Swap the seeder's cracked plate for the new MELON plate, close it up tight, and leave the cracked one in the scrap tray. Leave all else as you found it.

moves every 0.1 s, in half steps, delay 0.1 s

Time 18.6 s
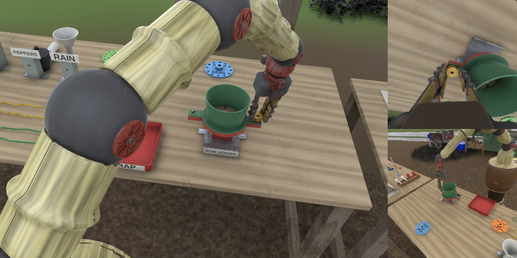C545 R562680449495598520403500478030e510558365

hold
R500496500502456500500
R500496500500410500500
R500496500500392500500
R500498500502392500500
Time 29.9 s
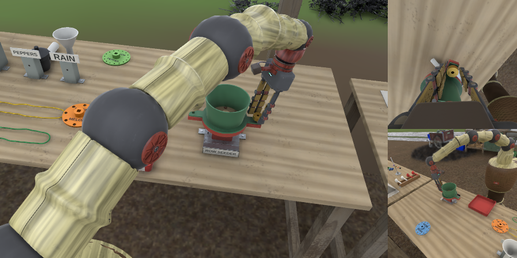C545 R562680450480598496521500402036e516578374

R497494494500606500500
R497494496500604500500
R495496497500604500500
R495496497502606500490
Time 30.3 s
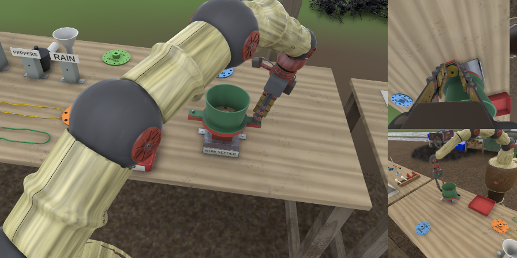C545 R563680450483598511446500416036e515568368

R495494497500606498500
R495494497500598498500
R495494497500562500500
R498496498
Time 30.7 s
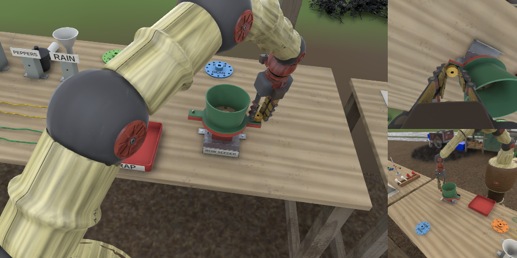C545 R562680449494598519405500468031e511559365

hold
hold
hold
hold
R500496498500456500500
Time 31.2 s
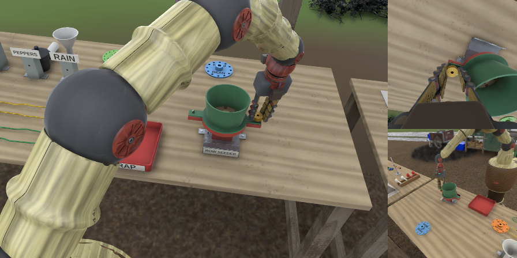C545 R562680449495598520403500477030e510558364

R500496498500412500500
R500496500502394500500
R500496500502392500500
R500496500502392500500
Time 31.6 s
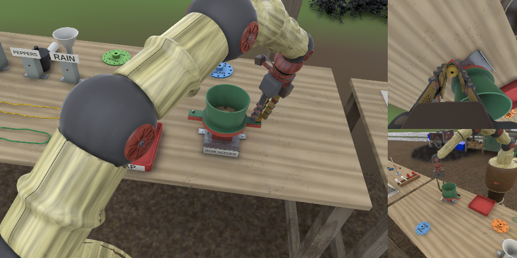C545 R562680449484598513433499426030e514563366

R498496500502392500500
R498496500504392499500
R496496501504392499500
R496496501502394500500
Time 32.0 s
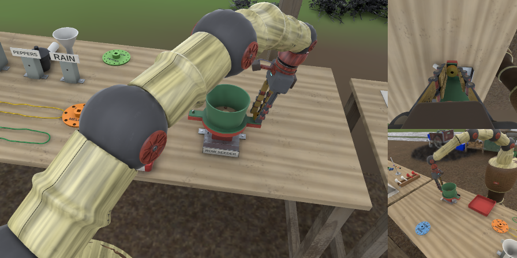C545 R563680450479598498507499400030e516575372

R496496501502402500510
R496496499502440502506
R495498497502490502500
R497498496502546500500
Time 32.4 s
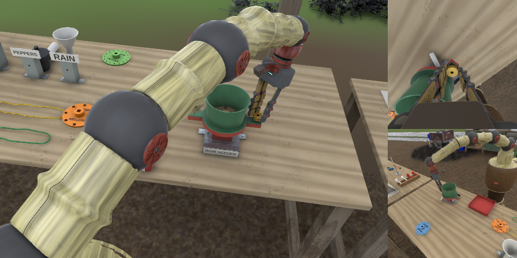C545 R563680450483598488558500419030e515582377

R497498494502584500500
R497498494500602500500
R497496496500606500500
R497494496500606500500
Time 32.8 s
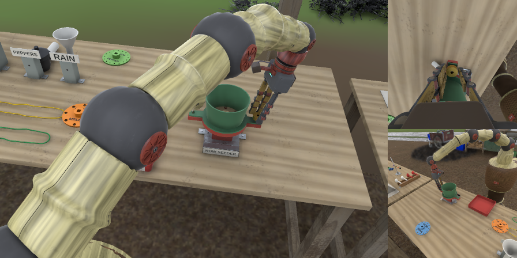C545 R562680450479598500501500400036e516576373

R497494494500606500500
R495494495500606498500
R495494497502604498490
R495494497502604498500
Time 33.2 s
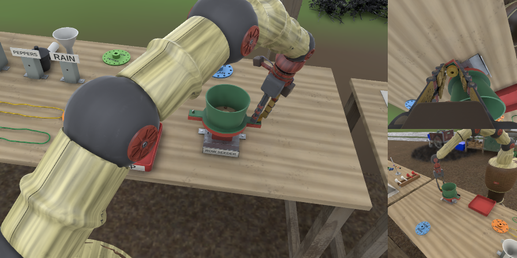C545 R562680450485598514430500429035e514565367

R495496497500590500500
R498494498500518500500
R500496498498440502500
R500496498498400502500
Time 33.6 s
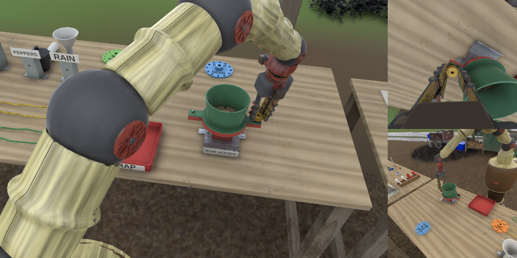C545 R562680449492598519410501457029e511559365

R500496498500390500500
R498496500502390500500
R498496500502392500500
R496496499502392500500
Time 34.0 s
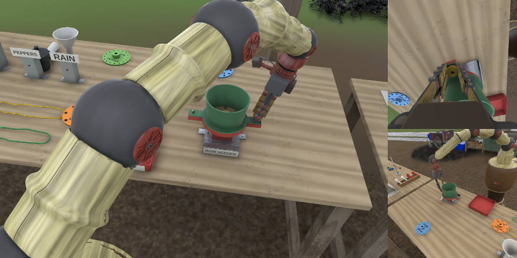C545 R563680450480598506467499406029e515569369

R496496499502392500500
R496496499502392502500
R496496499502400502510
R495496497502440500506
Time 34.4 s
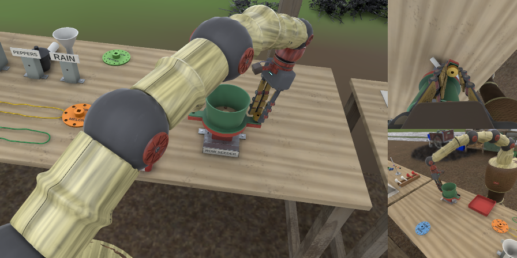C545 R563680450481598490544500410029e516579375

R497496496502490500500
R497496494502544500500
R499498496502584500500
R499496496500602500500
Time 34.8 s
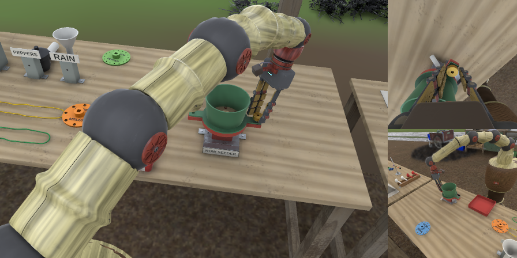C545 R562680450481598492539500408036e515580376

R497494494500606500500
R497494494502606500500
R497494494502604500500
R495496497500604500500
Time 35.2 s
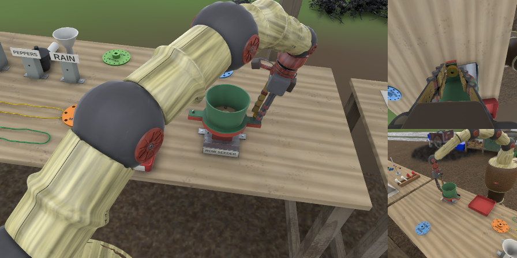C545 R563680450481598508463500407036e516570370

R495496497500606500491
R495496497500606498500
R495494497500590498500
R496494499500516500500
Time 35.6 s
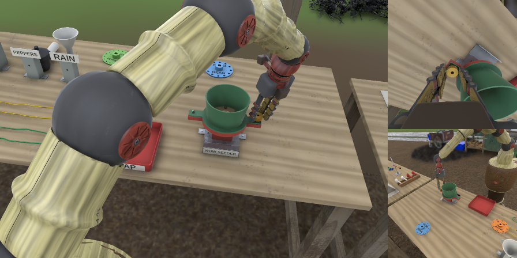C545 R562680449492598519408500460036e512560365

R500496498500438500500
R502496500500400502500
R500498500500392502500
R498498502500392500500
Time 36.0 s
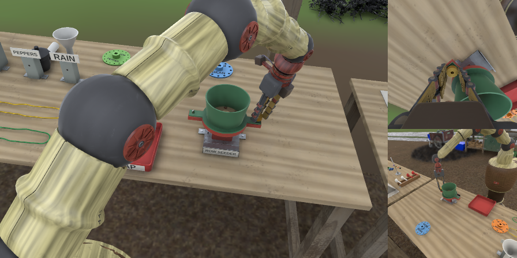C545 R563679449485598513433500426030e513563366

R496498503502390500496
R494498501502390500500
R494498501502392502500
R492498499500392502500
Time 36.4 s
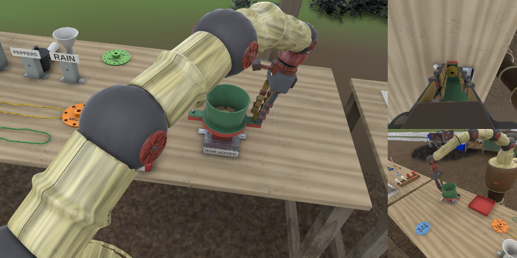C545 R563679450480598498506500400030e516574372

R492498499500398502510
R491498497502438502506
R493498495502482502500
hold
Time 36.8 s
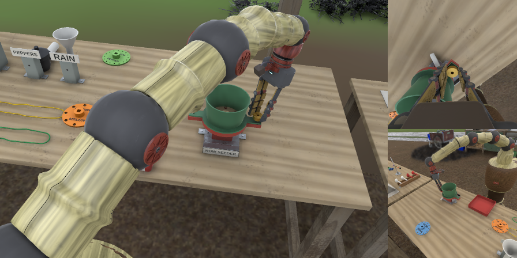C545 R563679451484598488558500419030e515581377

hold
hold
hold
hold
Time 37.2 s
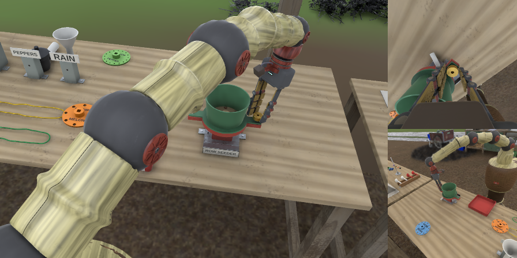C545 R562680450483598488558500418036e515582376

hold
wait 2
R497496496500544500500
R497496494500588498500
R499494494500604498500
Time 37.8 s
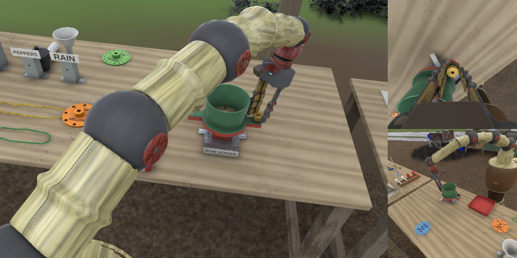C545 R562680450482598490548500412036e515581376

R497492494502604500500
R497494494502606500500
R497496494500606500500
R495496497500604500500
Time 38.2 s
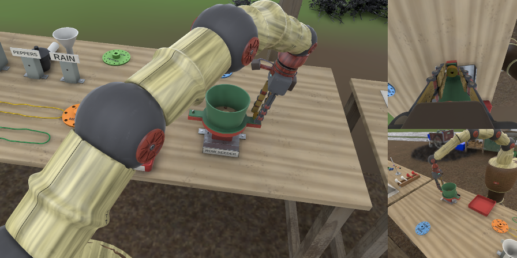C545 R563680450480598506472500404036e516570370

R496496499500604500490
R495494497500606498500
R495494497500592498500
R497494496502518500500
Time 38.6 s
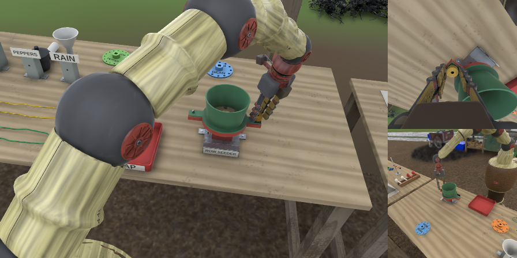C545 R562680449490598518412500452036e512560365

R500496498500438500500
R500498500500398500500
R500498500500392500500
R498498500500392500500
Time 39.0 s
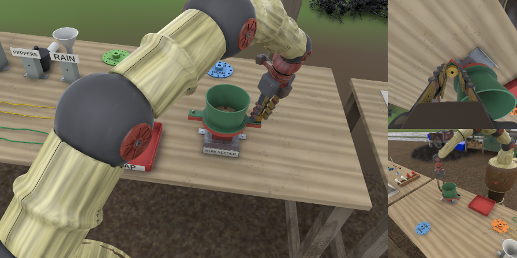C545 R562679449486598515426500433030e513563366

R498498500500390500500
R496498501502390500500
R496498501502390502500
R496498501502390502500
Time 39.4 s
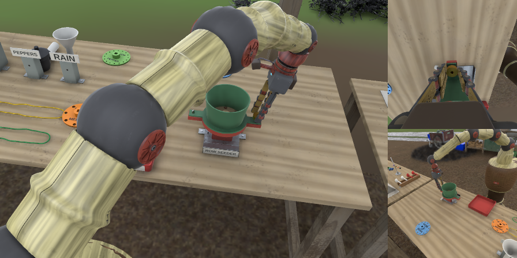C545 R563679450480598500496499400030e516574372

R496498499502400502510
R496498499502440500506
R495498497502488500500
R495498495502542502500
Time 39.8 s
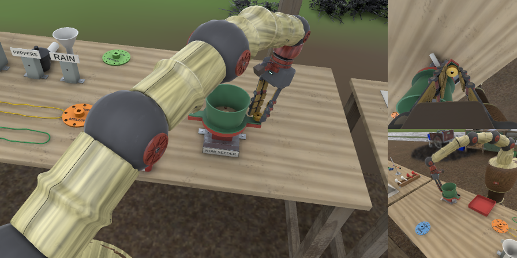C545 R563679450484598488557499418030e515581377

R497498494502582502500
R501496494500598500500
R499494494500602500500
R497494496500602500500
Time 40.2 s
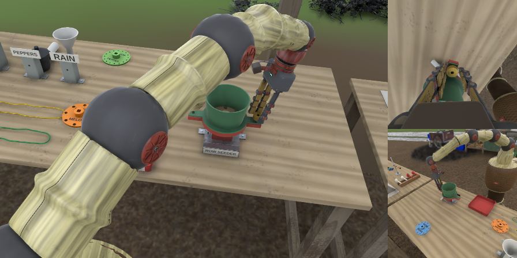C545 R563680450479598497512500401036e516576373

R495494497502602498464
R495494497502602498500
R495494497500594500500
R497494496500554500500
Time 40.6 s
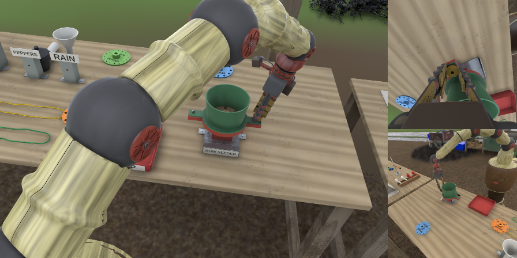C545 R562680450484598513441501420030e514565367

R499494496500508500500
R499494496498456500500
R500494498498418500500
R500494498500400500500
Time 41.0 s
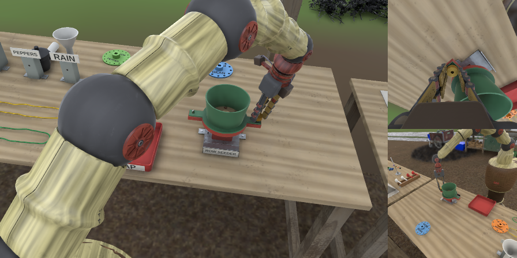C545 R562680450485598514432500427029e514564367

R500494498500396500500
R500494498500396500500
R500494498500396500500
R498494498500396500500
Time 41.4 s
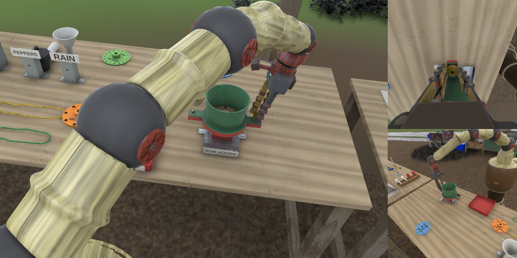C545 R562680450479598500500500400029e516574372

R498494498500404500500
R498492498500440500500
R498490498
hold
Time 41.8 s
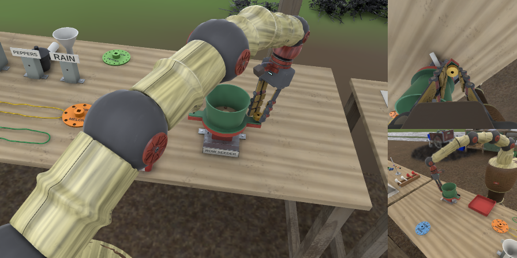C545 R562679450483598488559500419029e515581377

hold
R497496496500500500500
hold
R497494496
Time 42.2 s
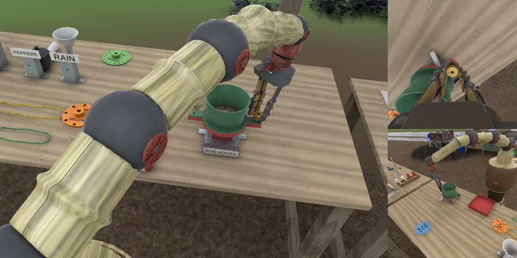C545 R562679450483598488560500420029e515581377

R497486496
R497478496
R497478496
R497482496
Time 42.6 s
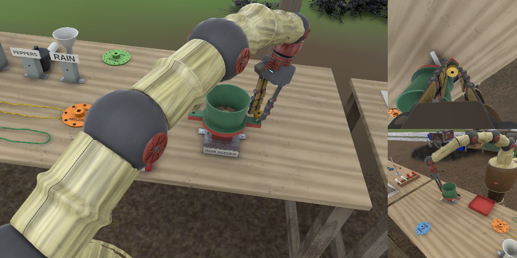C545 R562677450483598487560500420029e514580376

R498488498
R498492498
hold
hold
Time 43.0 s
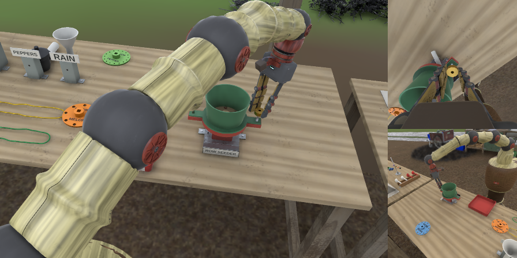C545 R563675450483598487560500420029e514580376

hold
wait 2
R495494495
hold
R497494496
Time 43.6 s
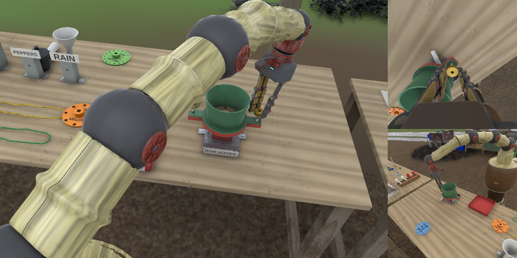C545 R562675450483598487560500420029e514579376

hold
hold
R519496493500506500500
R541496488500512500500
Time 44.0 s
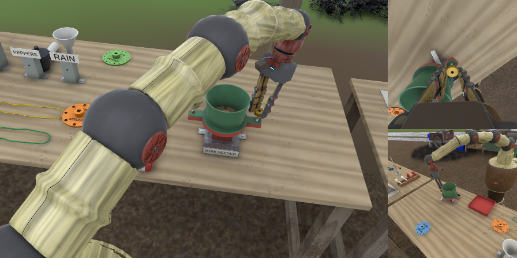C545 R563675450483598487560500420029e514579376

R556508471502522500500
R556520457502532500500
R544532443500536498500
R529540435500536498500
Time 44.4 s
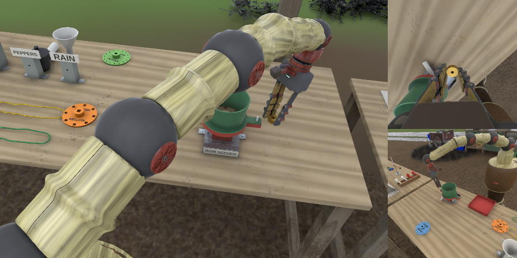C545 R575679444481598491544500410029e521584373

R517550437500538498500
R514558445500538498500
R511564462500534498500
R507564477500530498500
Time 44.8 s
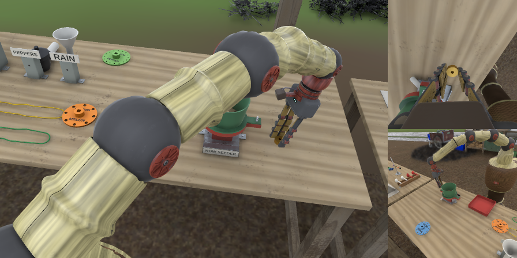C545 R580691432480598496517500402029e525580366

R502548488500522498500
R497532494502512500500
R497516496502504500500
R497508496500502498515
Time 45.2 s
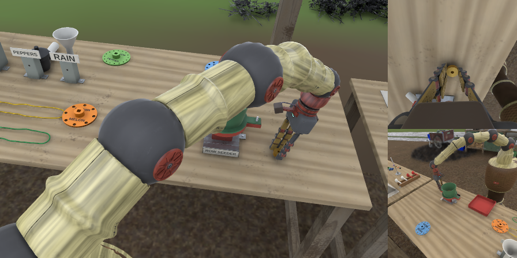C545 R580701430480598499504500400029e528585365

R498502498
hold
hold
hold
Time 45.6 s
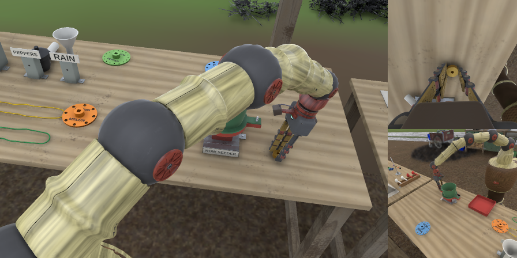C545 R580703430481598499503499400031e528586365

hold
hold
hold
hold
R495474497
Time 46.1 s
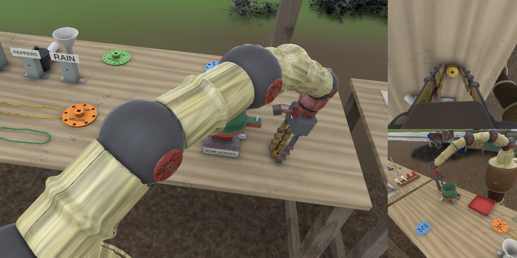C545 R580703430481598499503499400044e528586365

R493448497502500500488
R486416500503502495500
R472402500505506493500
R460392504505508491500
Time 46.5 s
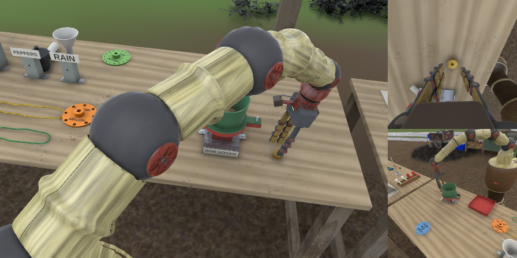C545 R578691430483598501502501400044e525577364

R452396503505506493500
R448400506505506493500
R444402506505508493500
R432412506505508491500
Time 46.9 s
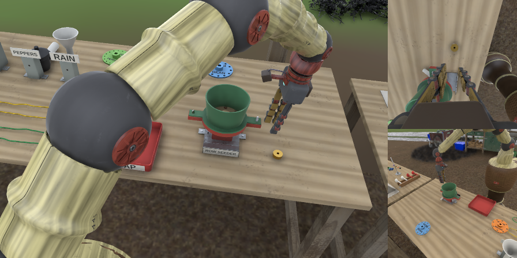C545 R568670431489599506497506400032e515555358

R418426506505506491500
R404452508505506491500
R398472509505508493500
R402488509503506493500
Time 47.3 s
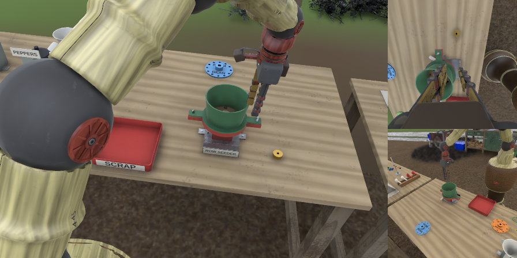C545 R550657433497599511492510401032e500538353

R418492506503504493500
R440496505501504496500
R462498502
R482498499
